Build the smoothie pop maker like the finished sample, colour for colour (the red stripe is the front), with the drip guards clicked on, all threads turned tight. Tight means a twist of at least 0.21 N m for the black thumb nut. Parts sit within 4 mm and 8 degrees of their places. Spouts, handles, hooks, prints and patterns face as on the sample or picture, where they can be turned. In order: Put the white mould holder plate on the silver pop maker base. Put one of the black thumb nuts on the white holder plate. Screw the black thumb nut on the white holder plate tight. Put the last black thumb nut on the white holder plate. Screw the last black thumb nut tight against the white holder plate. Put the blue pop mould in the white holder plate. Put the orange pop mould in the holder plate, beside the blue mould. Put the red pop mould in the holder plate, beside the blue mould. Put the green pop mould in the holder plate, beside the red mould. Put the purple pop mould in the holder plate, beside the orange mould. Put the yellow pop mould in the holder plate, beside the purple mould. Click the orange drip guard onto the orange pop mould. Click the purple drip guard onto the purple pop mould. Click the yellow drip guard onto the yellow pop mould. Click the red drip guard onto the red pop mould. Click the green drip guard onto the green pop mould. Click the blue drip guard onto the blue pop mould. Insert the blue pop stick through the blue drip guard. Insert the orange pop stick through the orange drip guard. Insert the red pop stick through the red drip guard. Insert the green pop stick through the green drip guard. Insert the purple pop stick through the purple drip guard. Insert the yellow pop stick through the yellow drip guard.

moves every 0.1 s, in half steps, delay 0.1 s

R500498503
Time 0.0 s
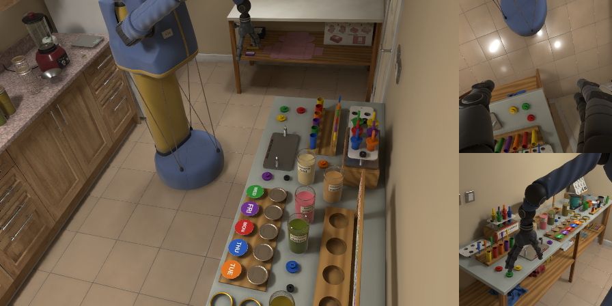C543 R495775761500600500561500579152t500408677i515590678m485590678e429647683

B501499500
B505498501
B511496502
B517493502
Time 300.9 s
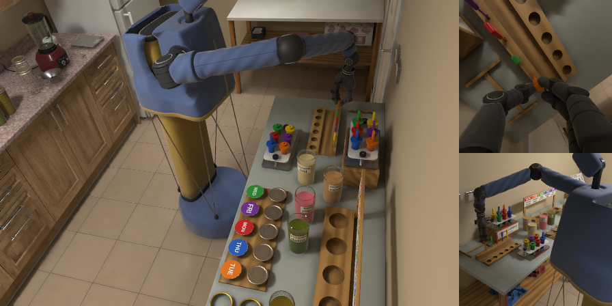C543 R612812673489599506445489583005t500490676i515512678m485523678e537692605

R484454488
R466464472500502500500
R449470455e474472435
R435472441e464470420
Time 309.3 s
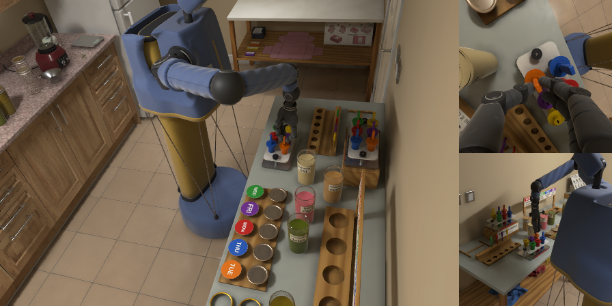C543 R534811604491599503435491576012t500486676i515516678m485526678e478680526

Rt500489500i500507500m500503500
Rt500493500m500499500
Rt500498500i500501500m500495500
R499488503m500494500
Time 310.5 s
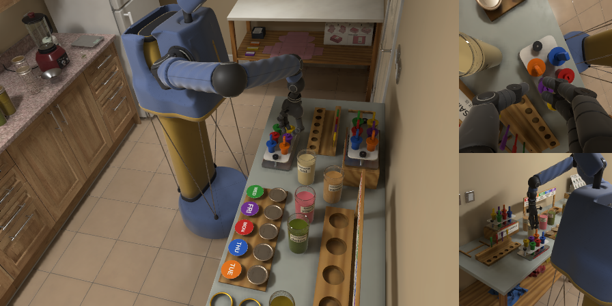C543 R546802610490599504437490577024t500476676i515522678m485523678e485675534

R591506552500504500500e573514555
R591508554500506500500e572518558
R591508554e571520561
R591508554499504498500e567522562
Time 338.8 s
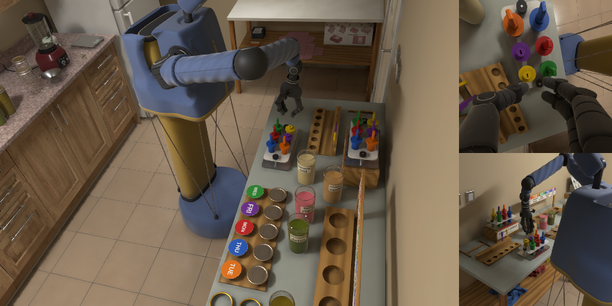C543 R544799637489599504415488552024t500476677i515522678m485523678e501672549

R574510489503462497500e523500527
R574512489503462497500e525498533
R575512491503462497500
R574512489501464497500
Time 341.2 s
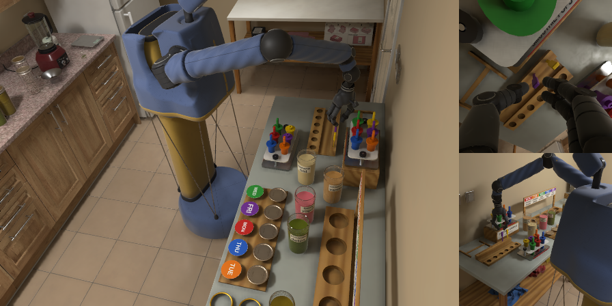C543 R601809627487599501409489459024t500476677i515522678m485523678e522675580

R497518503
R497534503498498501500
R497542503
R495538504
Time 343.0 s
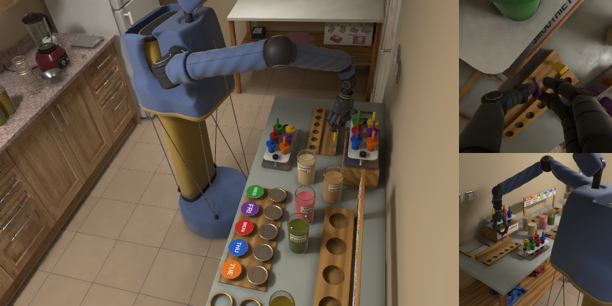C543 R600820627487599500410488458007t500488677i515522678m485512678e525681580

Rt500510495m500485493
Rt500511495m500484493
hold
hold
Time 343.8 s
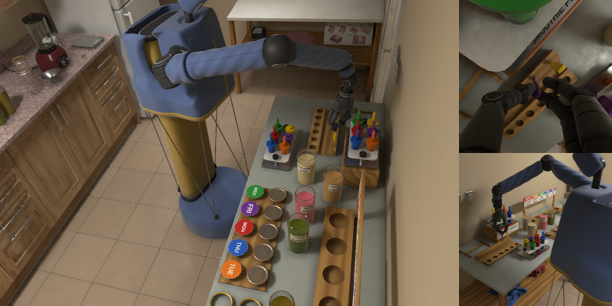C543 R600814627487599500410488458006t500489676i515522678m485511678e524678580

R492438501e485464500
R479438503e479464492
R454440501500502500500e468462473
R428446499e456460456
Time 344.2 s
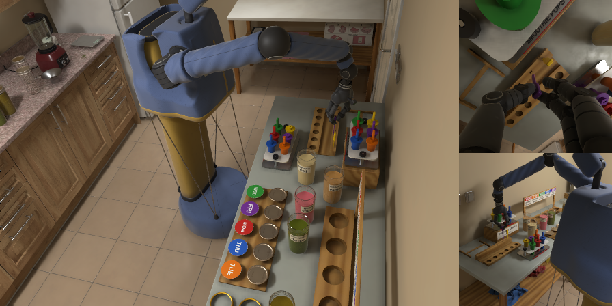C543 R593802627488599500409489459006t500489676i515522678m485511678e518669577

R408454499500502500500e450462446
R399464499500502500500e446468443
R395470500501502502500e446474443
R394474499501502502500e447478445
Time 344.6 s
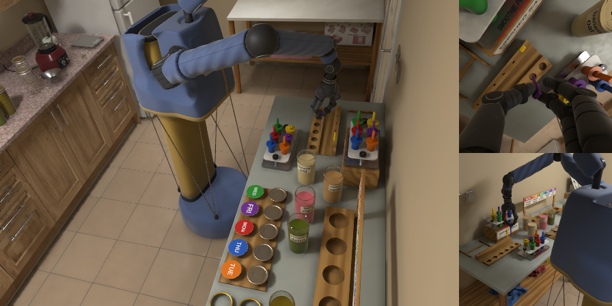C543 R575795626489599500409490460006t500489676i515522678m485511678e506661564

R393476499501504502500e446480447
R394478499
R394478499
R397478500499502503500
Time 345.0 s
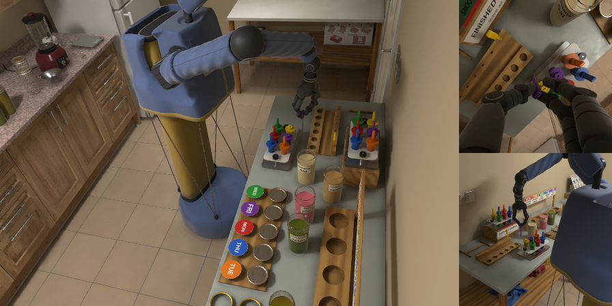C543 R550790625489599501408490462006t500489676i515522678m485511678e493656553

R410480500
R426484502501502502500e461488471
R451488502
R470492502
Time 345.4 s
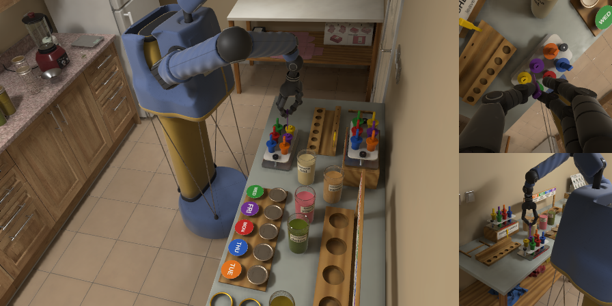C543 R537787625490599501408491463006t500489676i515522678m485511678e485652547

R486496502
hold
hold
hold
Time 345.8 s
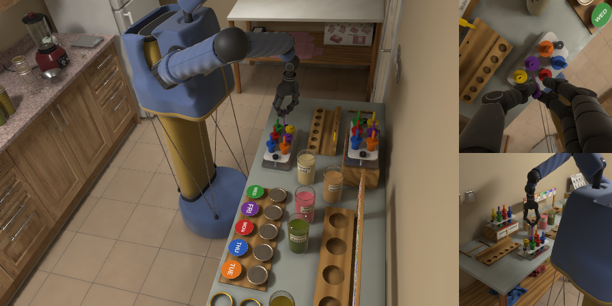C543 R535787625489599501408490463006t500489676i515522678m485511678e484652547

hold
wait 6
R503500497
R506502489
R512506477
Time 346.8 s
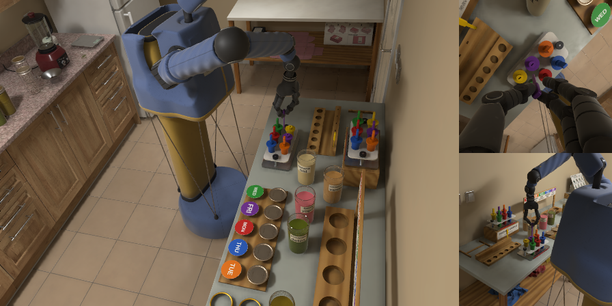C543 R536787624489599501408490463006t500489676i515522678m485511678e484653546

R513508470499502498500
R511510475
R507508486
R505504496500500500500
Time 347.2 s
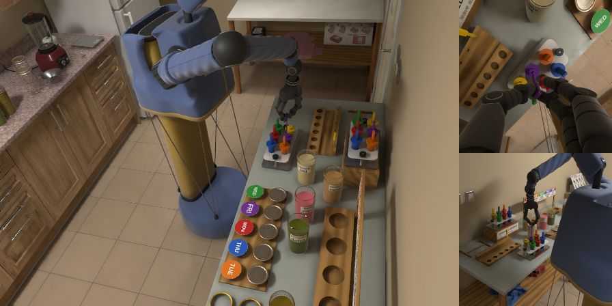C543 R538789618489599501407490464006t500489676i515522678m485511678e482655543

hold
hold
hold
hold
hold
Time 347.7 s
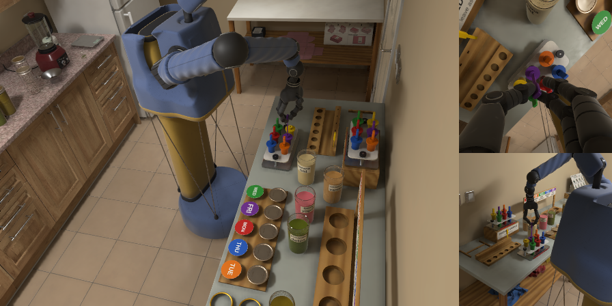C543 R539790618489599501407490464006t500489676i515522678m485511678e482655543

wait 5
R498504505
R496508506
R498508505
hold
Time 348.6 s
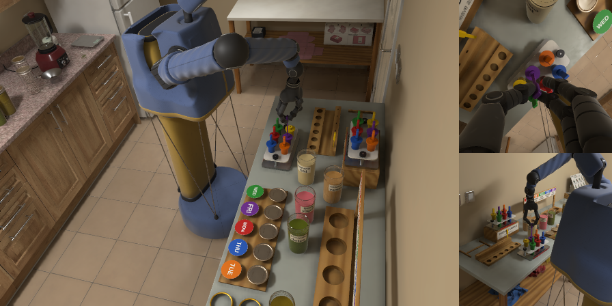C543 R538792618489599501407490464006t500489676i515522678m485511678e483656543

R499498503
hold
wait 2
R499508503
R499520503500502500500
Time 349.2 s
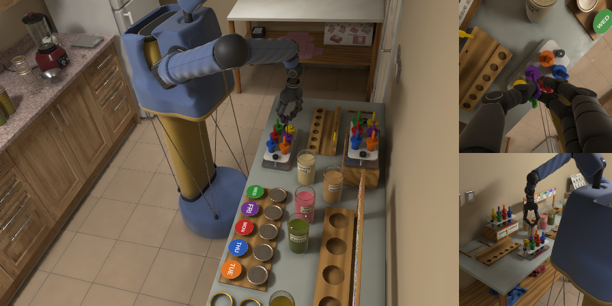C543 R538792618489599501407490464006t500489676i515522678m485511678e484657543

R498540501500506500500e512528493
R498556501500510500500e517538490
R498564501500514500500
R499560503499514498500
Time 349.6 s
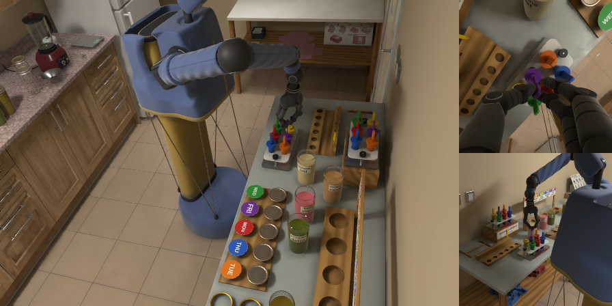C543 R538802618489599502406490469006t500489676i515522678m485511678e487664542

R497546503499510498500
R497528503500506500500
R499512503
hold
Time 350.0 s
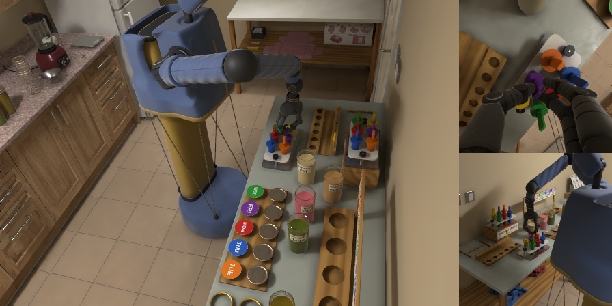C543 R538811618489599503404490475006t500489676i515522678m485511678e490670540

hold
Rt500501500m500498499
Rm500499500
Rt500499500i500501500m500501500
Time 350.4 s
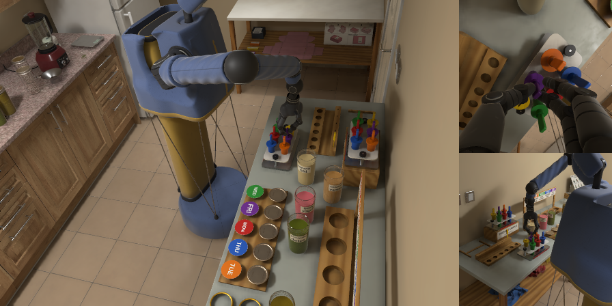C543 R538811618489599503404490475007t500488677i515522678m485513679e490670540

Rt500498500i500503500m500501500
Rt500497500i500504500m500502500
Rt500496500i500505500m500503500
Rt500489500i500505500m500510499
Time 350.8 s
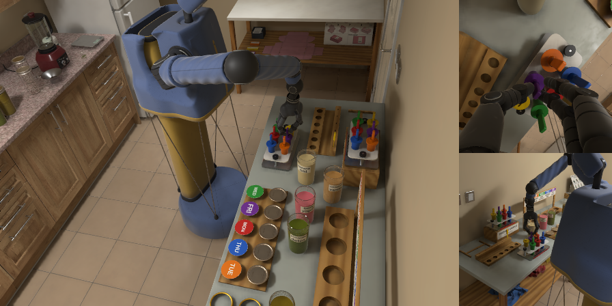C543 R538811618489599503404490475014t500484677i515527678m485515679e490670540

Ri500502500m500508499
Rt500493500i500498500
Ri500495500m500502500
R499490503i500495500
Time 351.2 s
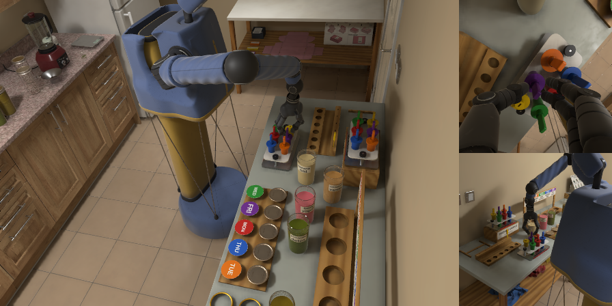C543 R538811618489599503404490475026t500476677i515526678m485522678e490670540

R499480503i500496500
R502468504499504498500
R503458503499512498500e482476499
R510460502500522500500
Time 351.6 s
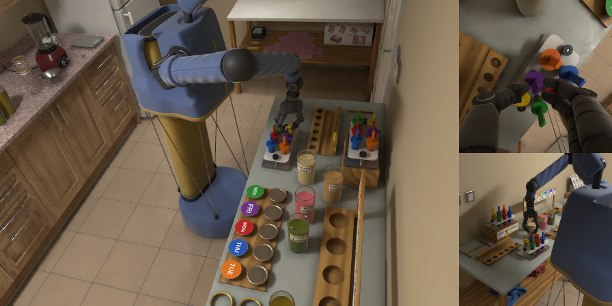C543 R538805618490599503403491479024t500476677i515523678m485522678e487666540

R516474502501532502500
R522488501500538500500
R526492499500538500500
R527492501500538500500
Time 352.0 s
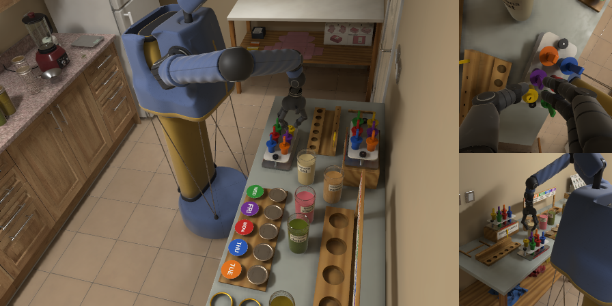C543 R543801617491599506401491504024t500476677i515522678m485522678e486667539

R523494503500538500500e502512495
R523496503498540501500
R524496500498540501500
R524496500500538500500
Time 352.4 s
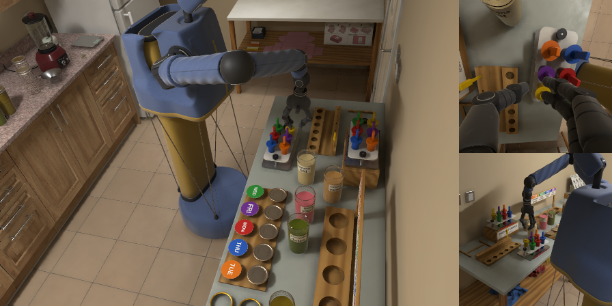C543 R549801617492599508407490536024t500476677i515522678m485522678e487669538

R524496500499538498500
R524496500499538498500
R525496502500538500500e502514495
R525496502500538500500e502514495
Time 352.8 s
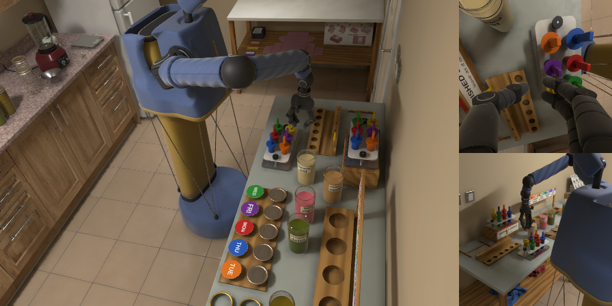C543 R554800617495599510419490558024t500476677i515522678m485522678e487672536

R525496502500538500500e502516495
R524498500500538500500e501516493
R524498500499538498500
R524498500499538498500
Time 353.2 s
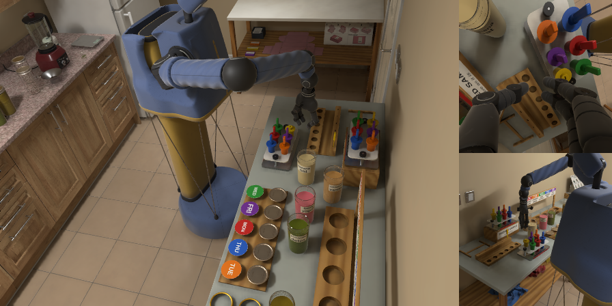C543 R559800616498599511438490578024t500476677i515522678m485522678e488675536

R523498503500538500500
R525498502500538500500
R525498502500538500500
R524498500499540498500e506512499
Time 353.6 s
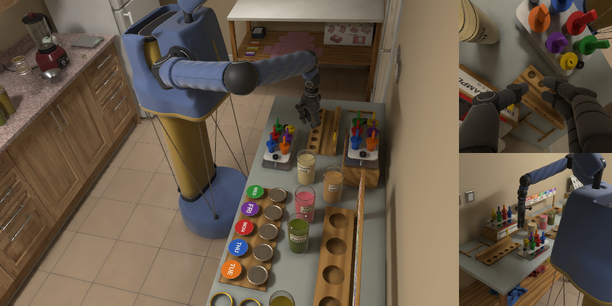C543 R566800616501599512466490594024t500476677i515522678m485522678e489678535

R522498501499540498500
R523498503500538500500
R525500502500538500500
R527498501500538500500
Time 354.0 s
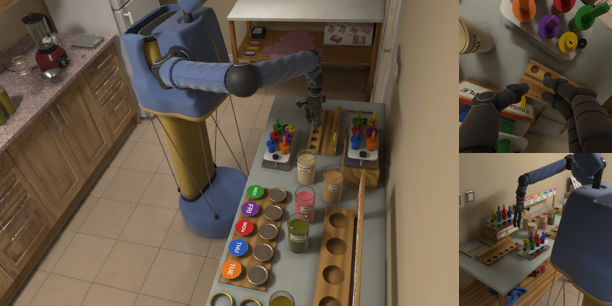C543 R570800616504599511491490599024t500476677i515522678m485522678e491681536

R525498502499538498500
R523500503499538498500e509510505
R522502501500538500500
R524500500500538500500
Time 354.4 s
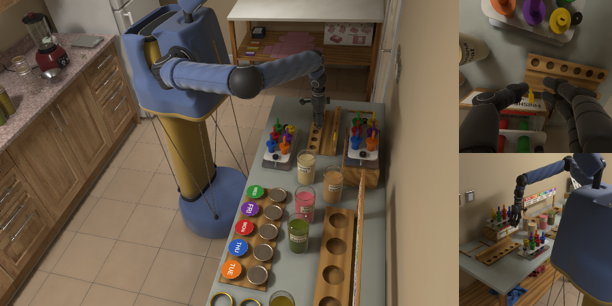C543 R576801616507599509519489598024t500476677i515522678m485522678e493683537

R524500500499538498500
R525502502499538498500
R523502503500538500500
R523504503500538500500e518514512
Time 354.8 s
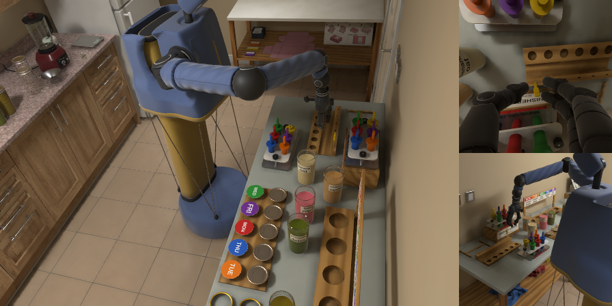C543 R581802615510599507546489588024t500476677i515522678m485522678e496686538

R523504503499538498500e519512513
R523506503499538498500e518516512
R522508501500538500500e517518510
R522510501500538500500
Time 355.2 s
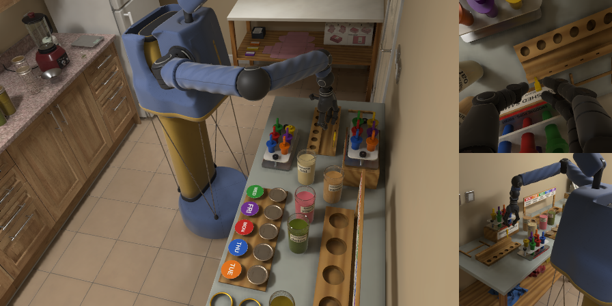C543 R587804615511599504571489569024t500476677i515522678m485522678e500688541

R521510502499538498500
R517514503499538498500
R514516502499536498500
R510516502500530500500
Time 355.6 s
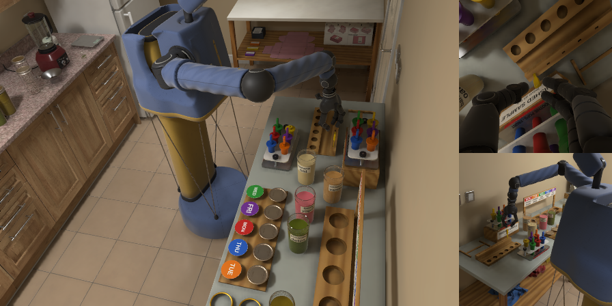C543 R590807615512599501586489550024t500476677i515522678m485522678e503692543

R505512502500520500500
R502506504497512499500
hold
R499498503500500500500
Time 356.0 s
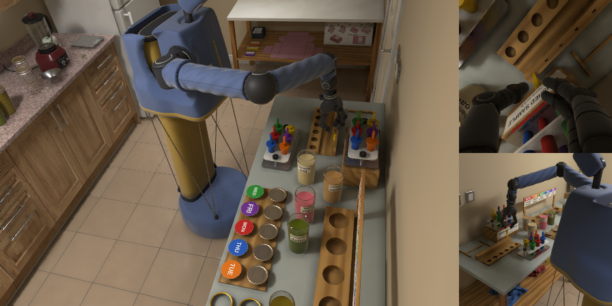C543 R591809615513599499591489541024t500476677i515522678m485522678e505694544

hold
hold
hold
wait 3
R502506504
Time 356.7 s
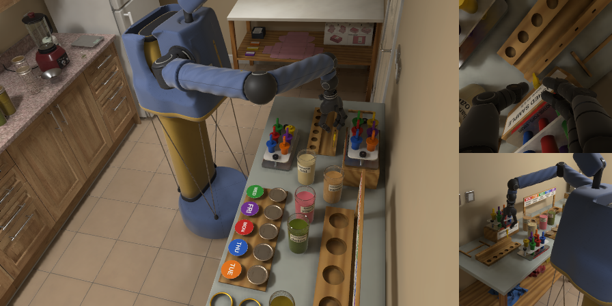C543 R591809615512599500590489541024t500476677i515522678m485522678e505694544

R503518503e506510504
R505534502
R508542503
R505538502
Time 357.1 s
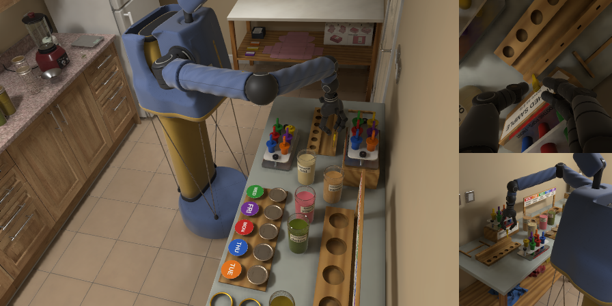C543 R593817615512599500590489541024t500476677i515522678m485522678e506698545

R503526501
R501510502
hold
hold
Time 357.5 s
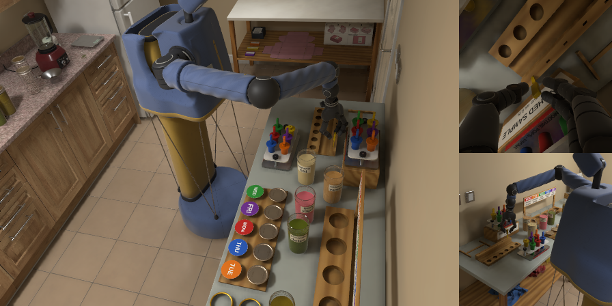C543 R593819615512599500590489541024t500476677i515522678m485522678e507701545

hold
hold
Rt500513499m500491500
hold
Rt500512499m500490499
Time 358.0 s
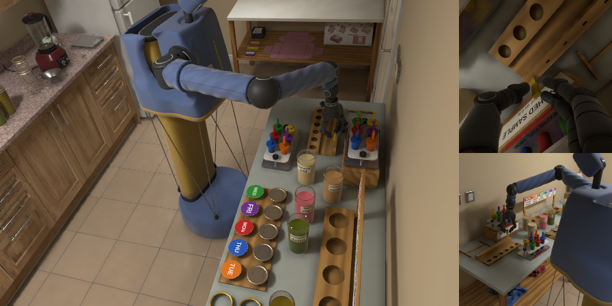C543 R593819615512599500590489541013t500485676i515522678m485517678e507701545

Rm500491498
Rt500504499m500491498
Rt500506499m500489498
Rt500508498m500489497
